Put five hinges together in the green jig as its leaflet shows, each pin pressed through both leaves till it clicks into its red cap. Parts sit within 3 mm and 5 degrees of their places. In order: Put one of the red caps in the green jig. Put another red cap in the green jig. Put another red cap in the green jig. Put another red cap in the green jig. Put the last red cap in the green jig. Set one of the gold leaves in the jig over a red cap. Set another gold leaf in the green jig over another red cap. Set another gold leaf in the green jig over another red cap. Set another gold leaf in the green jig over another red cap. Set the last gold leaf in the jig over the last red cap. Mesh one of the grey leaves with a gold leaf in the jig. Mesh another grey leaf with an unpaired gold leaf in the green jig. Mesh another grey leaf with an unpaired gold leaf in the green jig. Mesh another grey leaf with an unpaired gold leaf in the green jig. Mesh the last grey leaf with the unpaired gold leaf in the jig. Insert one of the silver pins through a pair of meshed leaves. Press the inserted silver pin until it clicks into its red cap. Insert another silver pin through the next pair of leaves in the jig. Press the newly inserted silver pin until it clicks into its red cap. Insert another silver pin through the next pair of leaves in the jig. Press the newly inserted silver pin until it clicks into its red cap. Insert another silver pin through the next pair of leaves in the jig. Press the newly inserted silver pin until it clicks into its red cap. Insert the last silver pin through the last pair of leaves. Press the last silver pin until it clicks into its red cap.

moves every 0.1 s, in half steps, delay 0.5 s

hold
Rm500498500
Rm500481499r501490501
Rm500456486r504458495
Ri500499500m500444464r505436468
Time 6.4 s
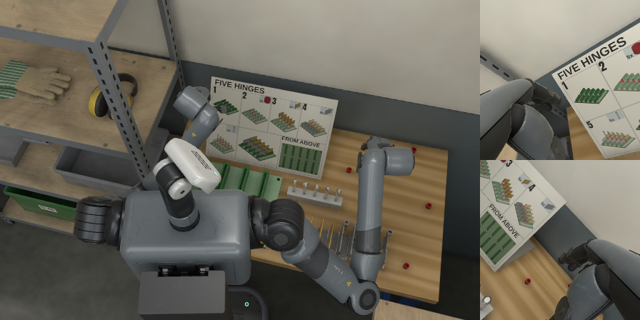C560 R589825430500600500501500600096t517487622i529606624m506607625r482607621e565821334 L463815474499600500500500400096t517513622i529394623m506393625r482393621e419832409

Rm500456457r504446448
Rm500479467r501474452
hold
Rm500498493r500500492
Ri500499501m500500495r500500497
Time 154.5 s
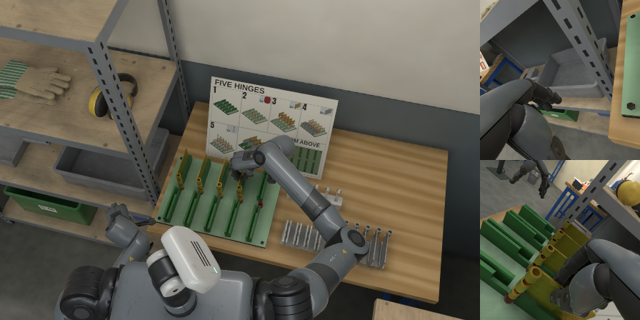C560 R491862441492600500403492522000t517540623i524554625m506553625r486542556e561812361 L399872405499600499546500411096t517513622i529394623m506393625r482393621e377836301

R500502500t503520492i499488495m500489494
Rt501507498i500496499m500496499
Rt500499500i500501500m500501500
Rt500499500i500501500m500501500
Rt500499500i500502500m500502500
Rt500498500i500502500m500502500
Rt500495500i501506500m500507500r500499502
Rt500493500i501506500r500499505
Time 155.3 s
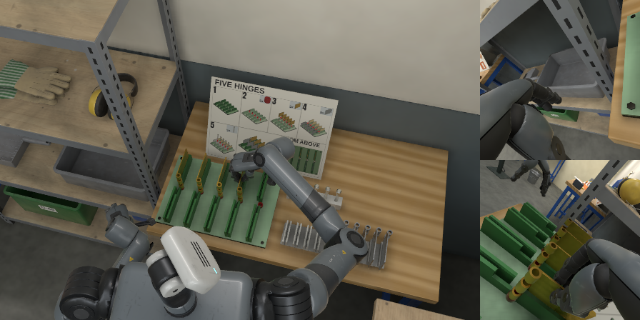C560 R491863441492600501403492522000t517540623i524554625m506553624r486542556e560812360 L399872405499600499546500411096t517513622i529394623m506393625r482393621e377836301

Rt500495500r500499505
Ri500502500r500499506
Rr500499505
Rr500499505
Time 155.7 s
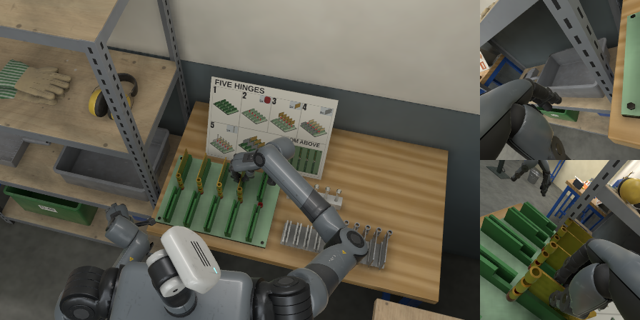C560 R491863441492600500403492522002t517538623i524557625m506556625r486542556e560813360 L399872405499600499546500411096t517513622i529394623m506393625r482393621e377836301

hold
hold
R501488498
R501476498
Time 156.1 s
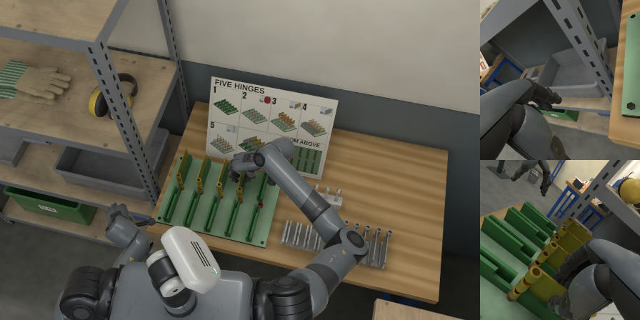C560 R491863441492600500403492522014t516532623i525562625m506562625r487541562e560813360 L399872405499600499546500411096t517513622i529394623m506393625r482393621e377836301

R507462494
R518456486
R540462468499500497500
R563474451
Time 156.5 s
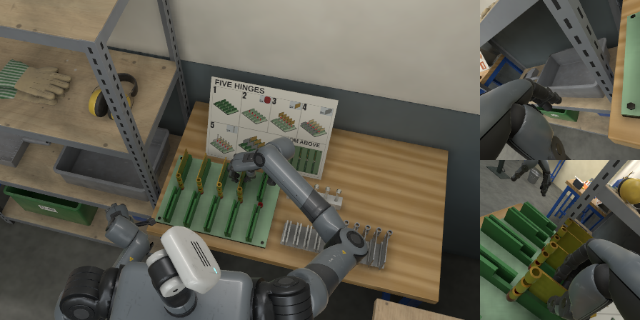C560 R491863441492600500403492522014t516532623i525562625m506562625r487540567e560813360 L399872405499600499546500411096t517513622i529394623m506393625r482393621e377836301

R579486438498502499500
R586494432499502497500
R586500432499502497500
R585502434499502497500e551464421
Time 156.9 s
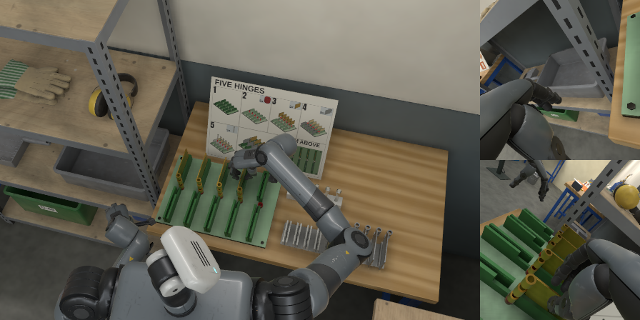C560 R492856440492600501403492522014t516532623i525562625m506562625r487540567e563810359 L399872405499600499546500411096t517513622i529394623m506393625r482393621e377836301

R587506434
R585508434497502497500
R586510432
R587512433
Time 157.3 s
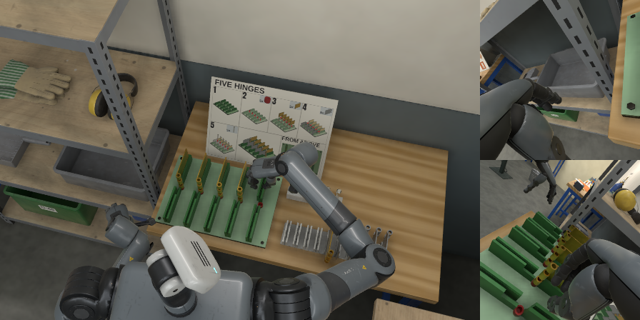C560 R506852429493600501403493523014t516532623i525562625m506562625r487540567e576807345 L399872405499600499546500411096t517513622i529394623m506393625r482393621e377836301

R587514434499502497500
R584514436
R579514438499502497500
R572512446
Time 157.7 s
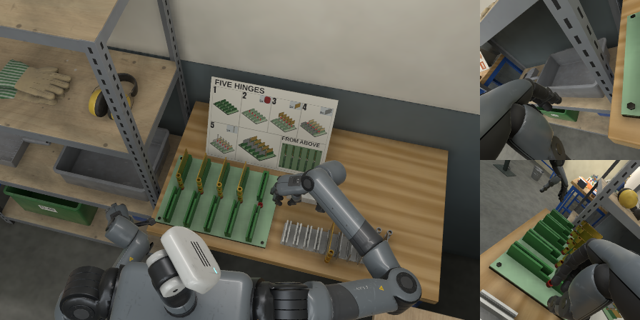C560 R527853413496600501403496525014t516532623i525562625m506562625r487540567e586798327 L399872405499600499546500411096t517513622i529394623m506393625r482393621e377836301

R552510460
R533506476497500497500
R515502489
R505500498498500499500
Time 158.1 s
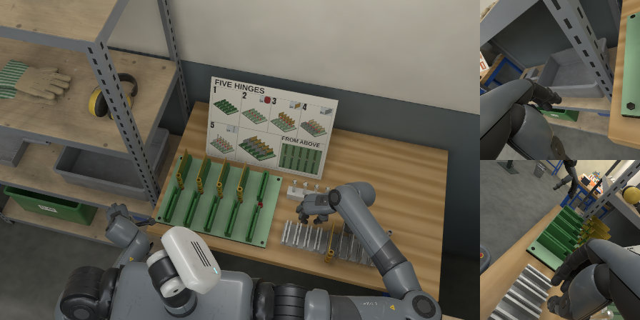C560 R547856398497600501404497526014t516532623i525562625m506562625r487540567e590787310 L399872405499600499546500411096t517513622i529394623m506393625r482393621e377836301

hold
hold
R501510498
R503520497e499508502
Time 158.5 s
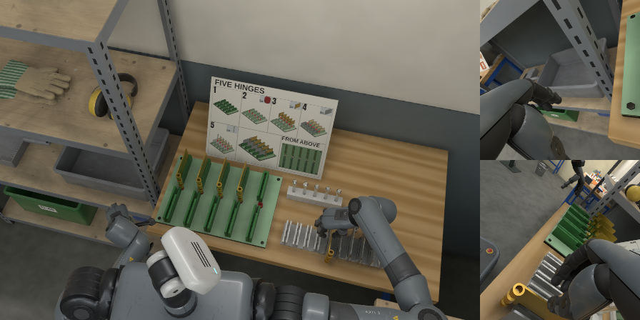C560 R559858388498600500404498527014t516532623i525562625m506562625r487540567e590780303 L399872405499600499546500411096t517513622i529394623m506393625r482393621e377836301

R504530500e499514502
R504534500e499518504
R502530501
R500522500
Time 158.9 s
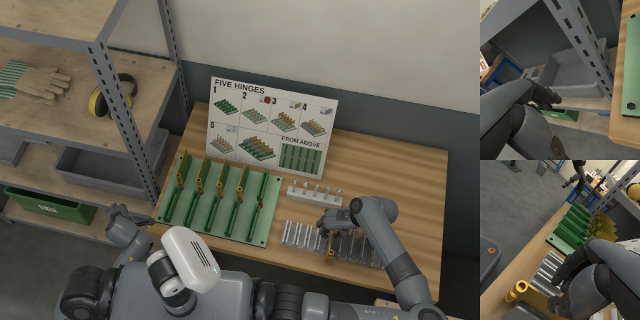C560 R559858388499600500404499527014t516532623i525562625m506562625r487540567e590780303 L399872405499600499546500411096t517513622i529394623m506393625r482393621e377836301

R500512500
hold
hold
Rt500502501i500496500m500496500
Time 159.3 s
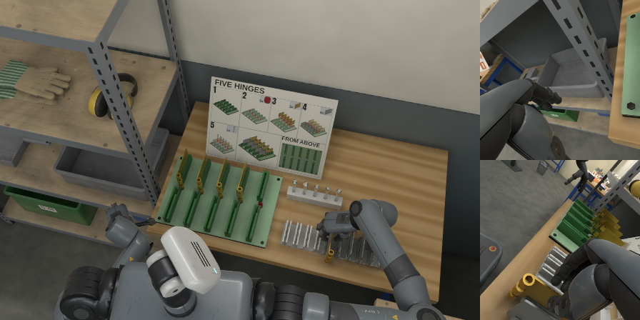C560 R560864388499600500404499527014t516532623i525562625m506562625r487540567e590783303 L399872405499600499546500411096t517513622i529394623m506393625r482393621e377836301

Rt500504501i499494500m500494500
Rt500505500i499494500
Rt500507499i499493499m500494499
Rt500507499i499494499m500494499
